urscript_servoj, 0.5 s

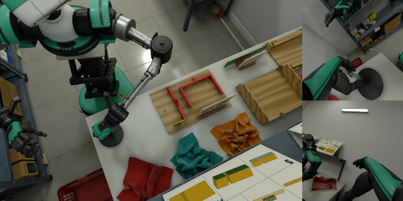R joints 70 67 -73 112 -135 -9 -131, 562 -94 1044, 42 74 -52, 54 26 80, 96, tips 15 -12 123, 21 106 124, 4 106 125, -13 107 122, -28 104 102. L joints 99 57 -91 99 109 -58 -32, 523 155 952, -1 1 -100, -37 93 1, 28, tips 15 -26 124, 23 -70 125, 6 -69 126, -10 -41 63, -21 -40 57. Torso joints 230. Base. Camera 687 364 1791, -33 3 -94, 9 100 0
servoj([1.2186, 1.1729, -1.2655, 1.9536, -2.3547, -0.1609, -2.2895]) # right
rq_move(0) # right
set_thumb([0.015, -0.012, 0.123]) # right
set_index([0.021, 0.106, 0.124]) # right
set_middle([0.004, 0.106, 0.125]) # right
set_ring([-0.013, 0.107, 0.122]) # right
set_little([-0.028, 0.104, 0.102]) # right
servoj([1.7315, 0.9959, -1.5895, 1.7198, 1.9033, -1.0121, -0.5630]) # left
rq_move(179) # left
set_thumb([0.015, -0.026, 0.124]) # left
set_index([0.023, -0.070, 0.125]) # left
set_middle([0.006, -0.069, 0.126]) # left
set_ring([-0.010, -0.041, 0.063]) # left
set_little([-0.021, -0.040, 0.057]) # left
set_torso([0.230])
set_base([0.000, 0.000, 0.0000])

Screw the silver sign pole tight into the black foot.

servoj([1.2205, 1.1733, -1.2670, 1.9527, -2.3554, -0.1611, -2.2880]) # right
servoj([1.8239, 1.0287, -1.6930, 2.0408, 1.1203, -1.0685, 0.8949]) # left
rq_move(181) # left
set_index([0.023, -0.068, 0.125]) # left
set_ring([-0.010, -0.040, 0.066]) # left
set_little([-0.021, -0.039, 0.060]) # left
set_base([0.000, 0.000, 0.0002])
